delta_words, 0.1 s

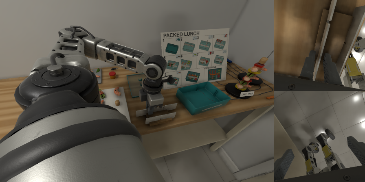R 391 153 -175, 0 100 0, 1 0 -100, 110. L 55 382 296, 0 100 0, 23 0 -97, 18. Base. Head 59 43. Camera 421, 0 68 74, 100 0 0

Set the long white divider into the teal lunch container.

R right 0 L down 2 tipaway 0 B500500500
